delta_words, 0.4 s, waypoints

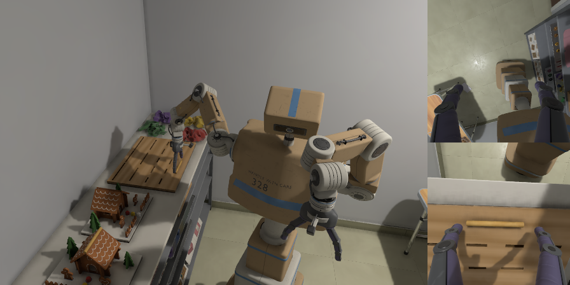R -168 1042 1505, 0 100 -1, -18 -1 -98, 126, tips 0 -75 146, 0 74 147. L 285 694 623, 0 100 0, -88 0 47, 126, tips 0 75 146, 0 -74 147. Base. Camera 1094, 2 51 86, 100 -3 0

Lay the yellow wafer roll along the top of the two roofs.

R right 2 away 6 tipaway 0t500500500i500500500 L right 0 B500500500
